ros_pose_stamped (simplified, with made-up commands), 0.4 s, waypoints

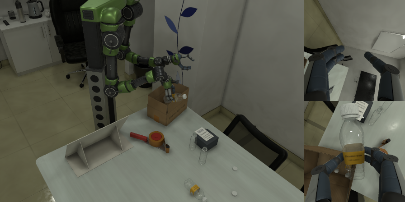R 454 -155 1039, 39 -10 -92, -17 -98 4, 40, tips 0 -29 145, 12 28 146, -12 28 146. L 542 162 1135, 96 9 -26, 26 8 96, 49, tips 0 33 145, 12 -32 146, -12 -33 147. Base. Camera 550 -1582 2131, -13 77 -62, 98 19 2
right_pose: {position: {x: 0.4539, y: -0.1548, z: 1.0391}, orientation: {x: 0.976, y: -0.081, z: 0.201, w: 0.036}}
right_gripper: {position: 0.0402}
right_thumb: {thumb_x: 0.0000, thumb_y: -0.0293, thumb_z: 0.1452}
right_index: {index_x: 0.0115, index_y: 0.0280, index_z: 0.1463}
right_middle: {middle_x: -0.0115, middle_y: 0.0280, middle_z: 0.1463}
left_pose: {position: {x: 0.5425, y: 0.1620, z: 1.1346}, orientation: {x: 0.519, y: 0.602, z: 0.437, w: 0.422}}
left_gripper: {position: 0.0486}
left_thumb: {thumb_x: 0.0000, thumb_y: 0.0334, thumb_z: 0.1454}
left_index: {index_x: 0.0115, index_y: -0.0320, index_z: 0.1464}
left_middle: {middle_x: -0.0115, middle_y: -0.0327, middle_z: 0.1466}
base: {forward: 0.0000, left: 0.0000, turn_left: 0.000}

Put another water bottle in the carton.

right_pose: {position: {x: 0.4164, y: 0.0244, z: 1.0178}, orientation: {x: 0.965, y: -0.232, z: 0.044, w: -0.113}}
right_gripper: {position: 0.0263}
right_thumb: {thumb_x: 0.0000, thumb_y: -0.0208, thumb_z: 0.1438}
right_index: {index_x: 0.0115, index_y: 0.0203, index_z: 0.1445}
right_middle: {middle_x: -0.0115, middle_y: 0.0204, middle_z: 0.1445}
left_pose: {position: {x: 0.5426, y: 0.1621, z: 1.1345}, orientation: {x: 0.519, y: 0.602, z: 0.436, w: 0.422}}
left_gripper: {position: 0.0488}
left_thumb: {thumb_x: 0.0000, thumb_y: 0.0329, thumb_z: 0.1453}
left_index: {index_x: 0.0115, index_y: -0.0320, index_z: 0.1470}
left_middle: {middle_x: -0.0115, middle_y: -0.0325, middle_z: 0.1467}
base: {forward: 0.0001, left: 0.0000, turn_left: 0.000}
